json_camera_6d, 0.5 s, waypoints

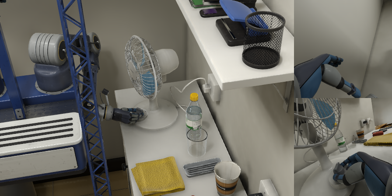R -37 62 1905, 76 -11 65, 63 40 -67, 15, tips 13 20 104, 13 59 105, 5 37 62, -9 34 55. L -623 -388 1879, 100 9 3, -6 88 -48, 81, tips 13 10 103, 18 -89 104, 3 -89 105, -11 -90 102. Camera 1255, -6 -79 -61
{"right": {"position": [-0.037, 0.062, 1.905], "rotation": [0.188, -0.908, -0.374, 0.627, 0.404, -0.666], "gripper": 0.015, "thumb": [0.013, 0.020, 0.104], "index": [0.013, 0.059, 0.105], "middle": [0.005, 0.037, 0.062], "ring": [-0.009, 0.034, 0.055]}, "left": {"position": [-0.623, -0.388, 1.879], "rotation": [0.070, -0.472, -0.879, -0.065, 0.877, -0.477], "gripper": 0.081, "thumb": [0.013, 0.010, 0.103], "index": [0.018, -0.089, 0.104], "middle": [0.003, -0.089, 0.105], "ring": [-0.011, -0.090, 0.102]}}

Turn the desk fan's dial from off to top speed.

{"right": {"position": [-0.037, 0.062, 1.906], "rotation": [0.232, -0.879, -0.416, 0.470, 0.475, -0.744], "gripper": 0.000, "thumb": [0.014, 0.037, 0.100], "index": [0.015, 0.044, 0.100], "middle": [0.005, 0.037, 0.056], "ring": [-0.009, 0.034, 0.052]}, "left": {"position": [-0.624, -0.388, 1.879], "rotation": [0.070, -0.473, -0.878, -0.065, 0.876, -0.477], "gripper": 0.081, "thumb": [0.013, 0.010, 0.103], "index": [0.018, -0.089, 0.104], "middle": [0.003, -0.089, 0.105], "ring": [-0.011, -0.090, 0.102]}}
